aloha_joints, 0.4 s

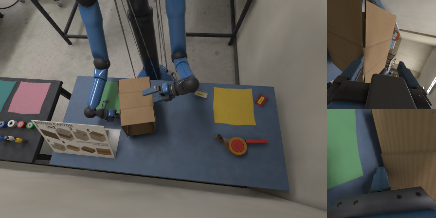R joints 16 21 62 47 -97 -16, 539 -180 19, 0 75 -66, 0 66 75, 0. L joints 4 24 101 72 -107 32, 540 45 313, 0 -91 -40, 0 -40 92, 94. Torso joints 701. Base. Camera 894 133 1067, -35 -3 -94, 7 100 -6
[0.073, 0.420, 1.770, 1.265, -1.866, 0.557, 1.00, 0.282, 0.370, 1.081, 0.821, -1.698, -0.274, 0.00, 0.701, 0.000, 0.000, 0.000]

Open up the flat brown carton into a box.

[0.097, 0.406, 1.766, 1.296, -1.857, 0.543, 1.00, 0.267, 0.353, 1.143, 0.758, -1.699, -0.232, 0.00, 0.702, 0.000, 0.000, 0.000]
